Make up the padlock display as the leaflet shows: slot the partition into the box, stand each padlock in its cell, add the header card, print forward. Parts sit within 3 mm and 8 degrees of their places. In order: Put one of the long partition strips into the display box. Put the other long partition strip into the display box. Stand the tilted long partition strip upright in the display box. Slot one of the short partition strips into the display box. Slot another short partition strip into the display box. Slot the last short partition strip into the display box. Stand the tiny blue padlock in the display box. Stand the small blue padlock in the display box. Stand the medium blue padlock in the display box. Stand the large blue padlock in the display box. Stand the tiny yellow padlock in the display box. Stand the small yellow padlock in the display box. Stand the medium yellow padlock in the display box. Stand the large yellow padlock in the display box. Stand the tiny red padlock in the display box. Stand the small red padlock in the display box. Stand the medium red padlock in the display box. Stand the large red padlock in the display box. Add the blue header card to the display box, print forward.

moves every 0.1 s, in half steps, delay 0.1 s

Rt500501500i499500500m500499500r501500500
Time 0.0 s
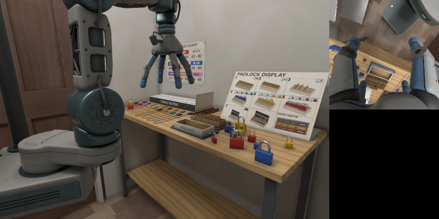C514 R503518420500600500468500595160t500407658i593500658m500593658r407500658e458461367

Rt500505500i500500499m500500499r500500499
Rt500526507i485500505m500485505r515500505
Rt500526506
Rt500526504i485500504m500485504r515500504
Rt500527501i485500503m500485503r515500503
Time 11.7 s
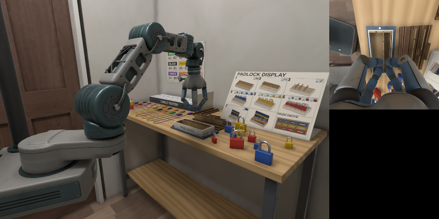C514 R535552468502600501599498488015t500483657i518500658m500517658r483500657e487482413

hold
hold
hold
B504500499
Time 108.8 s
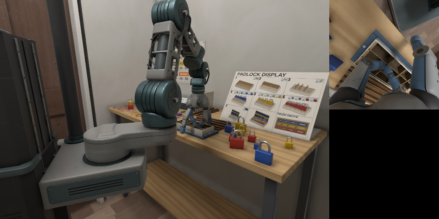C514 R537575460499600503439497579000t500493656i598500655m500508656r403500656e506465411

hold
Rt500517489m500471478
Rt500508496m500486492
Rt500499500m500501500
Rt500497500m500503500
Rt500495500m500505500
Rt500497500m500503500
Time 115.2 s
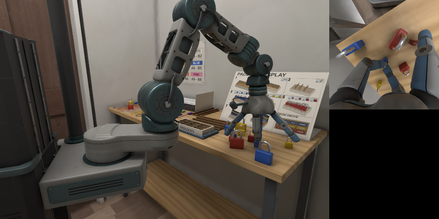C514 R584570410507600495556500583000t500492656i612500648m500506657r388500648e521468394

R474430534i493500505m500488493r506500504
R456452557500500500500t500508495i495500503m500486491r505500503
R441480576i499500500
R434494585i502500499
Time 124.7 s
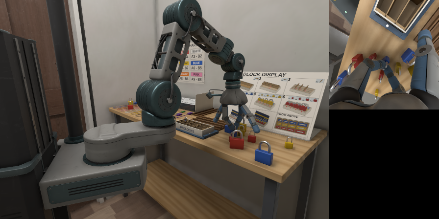C514 R571567436504600492591500542000t500493657i612500648m500508657r388500648e515467410

R446444556500490500500i495500503m500492496r507500504
R433470571500488500500t500506497i494500504m500490495r506500504
R425492579500488502500t500507496i493500504m500488494r505500503
R424500583500488502500t500508496i494500503m500487493r505500503
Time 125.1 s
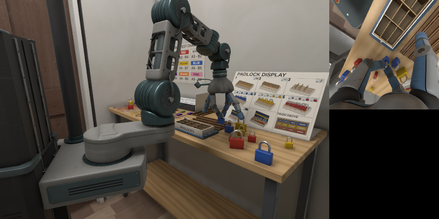C514 R559558449505600492587500549000t500493657i606500652m500508657r396500653e507464410

R421502582500488500500t500509495m500486492r503500501
R421502582500488500500t500510494i496500502m500485491r502500501
R425502579502488502500i496500502r502500501
R431502573502488502500r503500501
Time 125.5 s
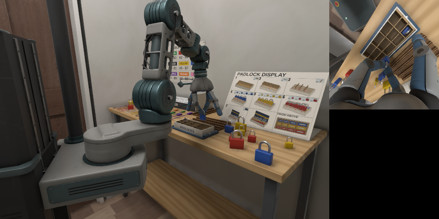C514 R542558466505600492582500557000t500493657i600500654m500508657r400500655e500464418

R444508558500490500500
R464520537500494500500t500508496m500487493
R485522517t500509495m500486492
Rt500510494m500485491
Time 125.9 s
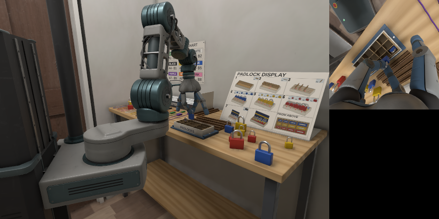C514 R532561477505600493579500561000t500493657i598500656m500508657r403500656e497464425

R498500500t500509495m500487492
Rt500506497i499500500m500492495
Rt500504498i502500499m500494496r498500499
R500502500500498500500i504500498r496500498
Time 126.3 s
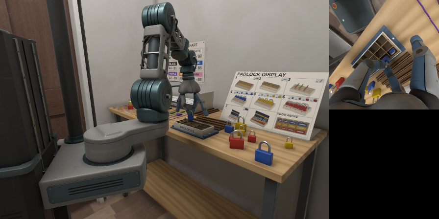C514 R532562477505600493579500561000t500493657i597500656m500508657r403500656e497464425

R500506500500496500500i505500498r495500498
R500514498500496500500i504500498r495500498
R500520498
R500524500
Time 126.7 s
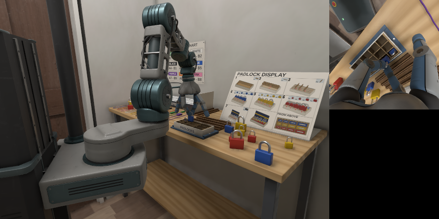C514 R532564477505600493577500563000t500493657i602500654m500508657r397500653e497465426

R500524500i502500499r499500499
R500520500
R500512498
R500506500
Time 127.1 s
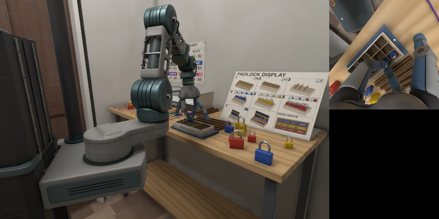C514 R532569477505600493577500563000t500493657i604500653m500508657r396500652e499465428

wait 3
Rt500502499m500497498
Rt500501500m500501500
Rt500498500m500502500
Rt500495500m500504500
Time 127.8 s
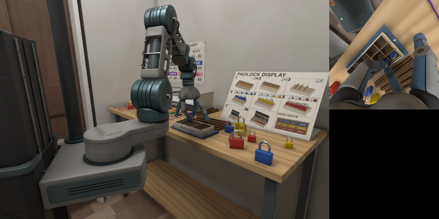C514 R532569477505600493577500563000t500493657i604500652m500509657r396500652e499466428

Rt500491500i506500497m500506500r494500497
Rt500491500i512500492m500507500r488500493
Rt500495500i513500491m500504500r487500491
Rt500499500i512500491m500501500r488500491
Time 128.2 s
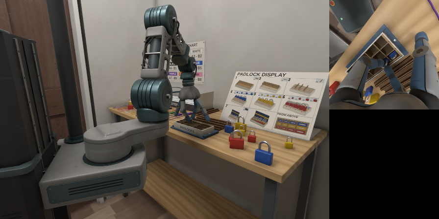C514 R532569477505600493577500563008t500487657i608500651m500514657r393500651e499466428

Ri509500493
Rr494500495
Ri504500497
Rr497500497
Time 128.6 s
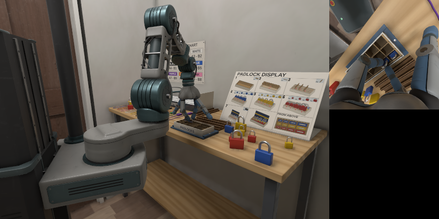C514 R532569477505600493577500563013t500484657i622500640m500516657r379500641e499466428

hold
R500496500t500499500i501500499m500501500
R500490500
R502476498
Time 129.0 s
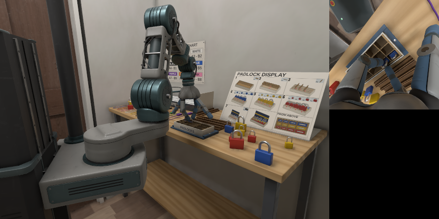C514 R532568477505600493577500563013t500484657i624500639m500516657r376500638e499466428

R506460496
R527456484
R562466464502500502500
R589480448504502504500
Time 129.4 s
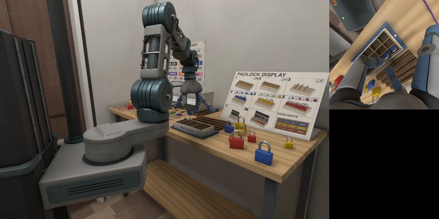C514 R535561475505600494577500563014t500483657i624500638m500517657r376500638e498464424

R598488441504504504500
R598490441504502504500
R596492441504502504500
R596492441504502502500
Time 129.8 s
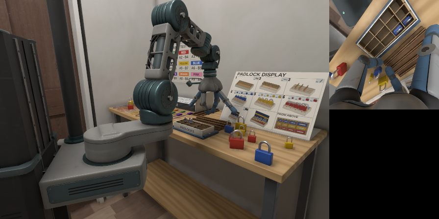C514 R556558463502600497578500562015t500483657i624500638m500517657r376500638e506465418

R591494446504502502500
R571502457504502502500
R546514473
R523518488500502500500
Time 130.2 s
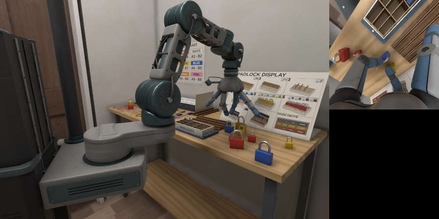C514 R573558453500600500579500561015t500483657i624500638m500517657r376500638e516468414

hold
R502502498
hold
hold
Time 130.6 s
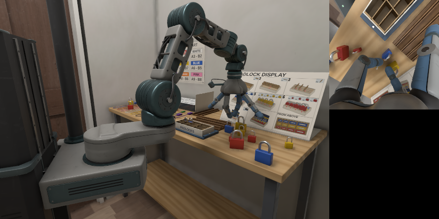C514 R575560452500600499580500561015t500483657i624500638m500517657r376500638e519469414

R493514511502496500500
R489526519502494500500
R491530517
R496528506
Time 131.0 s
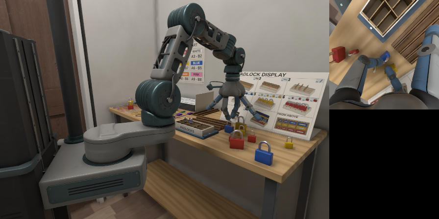C514 R574563454500600500578500563015t500483657i624500638m500517657r376500638e519469415

R500522500
R500512500
R500506500
hold
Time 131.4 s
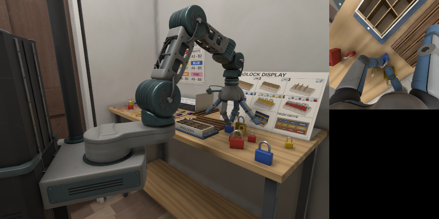C514 R573567455500600500578500563015t500483657i624500638m500517657r376500638e520470417

hold
hold
Rt500504500m500496500
hold
Rt500504500m500496500
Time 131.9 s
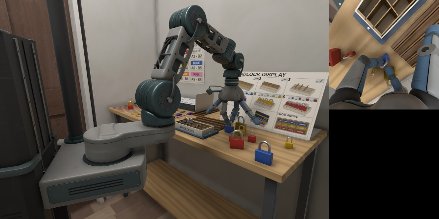C514 R573567454500600500578500563011t500485657i624500638m500515657r376500638e520470417

Rt500504498i499500501m500493497r501500501
Rt500501500i500500499m500499500r500500499
Rt500506497i499500501m500491495r502500501
Rt500510495i494500505m500485492r506500505
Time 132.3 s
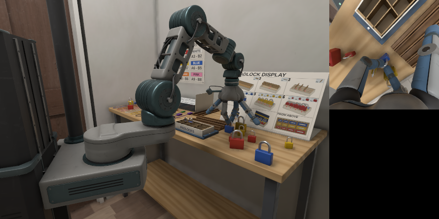C514 R573567454500600500578500563004t500488657i623500639m500511657r377500639e520470417

Rt500511494m500483490r507500505
Ri493500506m500485491r507500505
Rt500509495i493500505m500486492r507500505
Ri493500505m500487493r506500504
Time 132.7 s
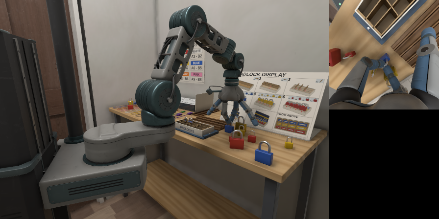C514 R573567454500600500578500563001t500490656i617500644m500509656r384500644e521471417

R498488500t500508496i493500505m500488493r505500504
R494470500i493500505r506500504
R478454507i493500505r505500504
R455448519i493500504r506500504
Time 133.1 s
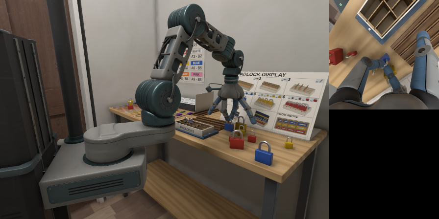C514 R573563455500600500578500563001t500490656i609500650m500510656r391500649e519470416

R434452529r506500504
R420462534m500488493r508500504
R414472536t500507496i497500502r507500504
R410480536i496500502r506500503
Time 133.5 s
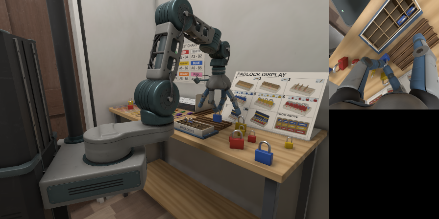C514 R558554461501600501578499563001t500490656i603500653m500510656r398500653e509465414

R414490534
R424502531500502502500i499500500
R443514524i499500500
R469524514i498500501
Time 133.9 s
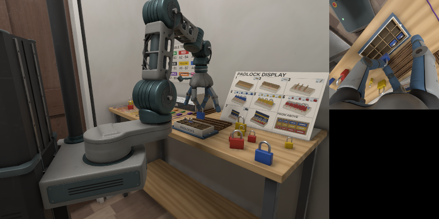C514 R541553468500600500579499562001t500490656i599500655m500510656r402500656e499463414

R488522505
R498512500
R500502500
hold
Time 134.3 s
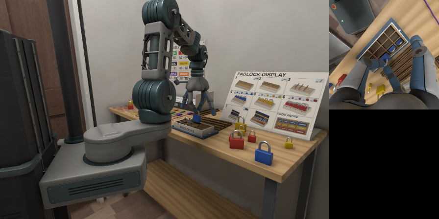C514 R538557469500600500579500562001t500490656i598500656m500510656r402500656e499463415

hold
R500502498
R502506498500498498500
R502510500
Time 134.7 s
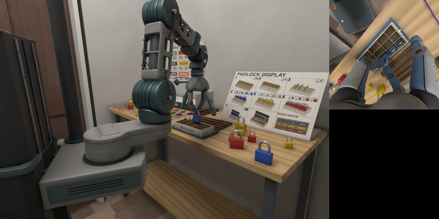C514 R538557469500600500579500562001t500490656i597500656m500510656r402500656e499463415

R500510500
R500512500
R500510500
R500510500
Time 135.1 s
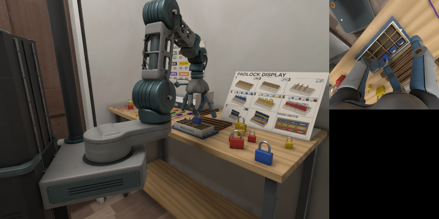C514 R538560469501600500578499563001t500490656i597500656m500510656r402500656e499463416

R500510500
R500510500
R500510500
R500512500
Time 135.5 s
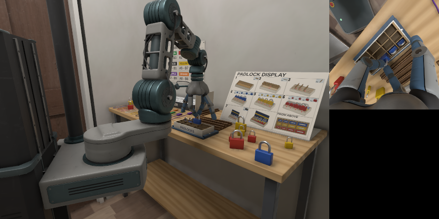C514 R539562469501600500578499563001t500490656i597500656m500510656r402500656e500463417

R500512498
R500510498
R500510500
R500510500
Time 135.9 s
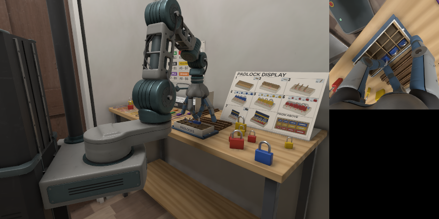C514 R538565469501600500578499563001t500490656i597500656m500510656r402500656e501464418

R500508500
R500504500
hold
hold
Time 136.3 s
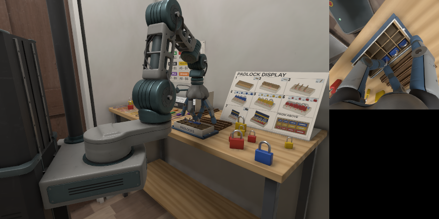C514 R539566469501600500578499563001t500490656i597500656m500510656r402500656e501464419

Rt500501498m500497498
Rt500496500m500503500
hold
Rt500496499m500503500
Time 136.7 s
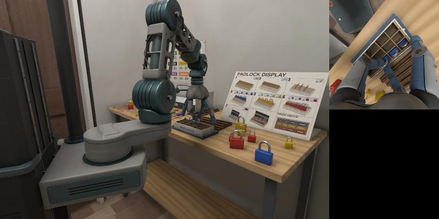C514 R539566469501600500578499563005t500487656i597500656m500511656r402500656e501464419

Rt500496500m500501500
Rt500496501m500500501
Rt500497502m500498500
Rt500498501
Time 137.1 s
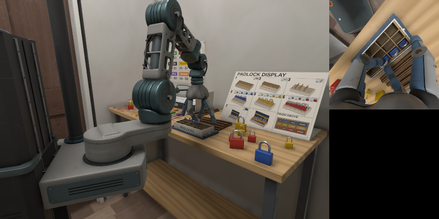C514 R539566469501600500578499563011t500482657i597500656m500512656r402500656e501464419

Rt500498501m500498501
Rm500499501
Rm500500501
hold
Rt500502500i521500487m500506500r479500487
R500494500
R500484498t500502500i518500488r482500488
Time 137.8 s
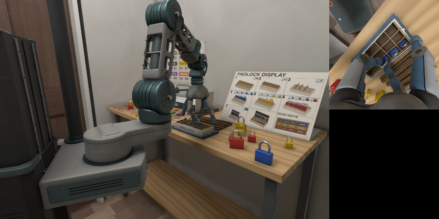C514 R539566469501600500578499563012t500481657i601500654m500512657r399500654e501464419

R503470492i511500491r488500491
R511462479i508500493r492500494
R525468450
R537480423
